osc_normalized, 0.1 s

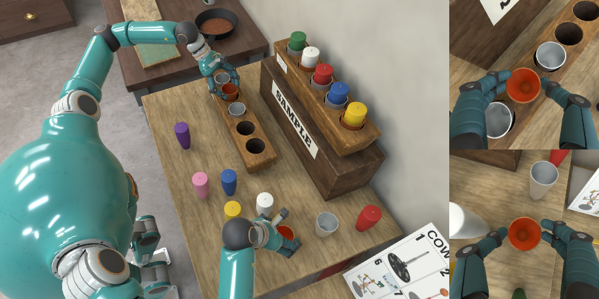R 518 -245 85, 56 9 -82, 30 -95 10, 54, tips 0 -36 145, 12 35 147, -12 36 147. L 558 279 120, 41 -41 -81, -79 -61 -9, 49, tips 0 34 145, 12 -29 146, -12 -36 147. Base. Camera 317 -478 934, 14 54 -83, 94 -34 -5

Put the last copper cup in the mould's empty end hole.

[0.000, 0.000, 0.000, 0.000, 0.000, 0.000, 0.22, 0.000, 0.000, 0.000, 0.000, 0.000, 0.000, 0.000, 0.000, 0.000, 0.001, -0.002, -0.029, 0.000, 0.000, 0.000, 0.45, 0.000, 0.000, 0.000, 0.000, 0.000, 0.000, 0.000, -0.009, 0.006, 0.000, 0.000, 0.000]
